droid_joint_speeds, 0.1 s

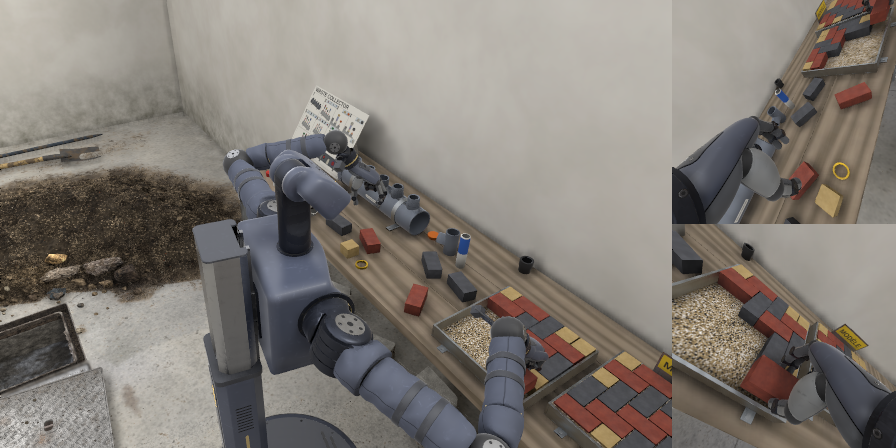R joints 70 66 -73 117 57 -64 44, 529 -257 874, 0 0 -100, 98 20 0, 42, tips 15 18 124, 24 75 125, 6 75 125, -10 43 56, -22 42 51. L joints 81 98 -62 122 101 -68 1, 409 380 1008, 0 0 -100, -90 43 0, 54, tips 15 -12 125, 24 -81 126, 6 -81 126, -10 -40 66, -21 -39 59. Torso joints 605. Base. Camera -215 -871 1875, 32 76 -56, 93 -37 2

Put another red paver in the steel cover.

[-0.05, -0.01, -0.02, -0.02, -0.06, 0.05, 0.02, 0.72, 0.000, 0.000, 0.000, 0.000, 0.000, 0.000, 0.000, 0.000, 0.000, 0.000, 0.000, 0.000, 0.000, 0.000, 0.000, 0.00, 0.00, 0.00, 0.00, 0.00, 0.00, 0.00, 0.44, 0.000, 0.000, 0.000, 0.000, 0.000, 0.000, 0.000, 0.000, 0.000, 0.000, 0.000, 0.000, 0.000, 0.000, 0.000, 0.000, 0.000, 0.000, 0.00]
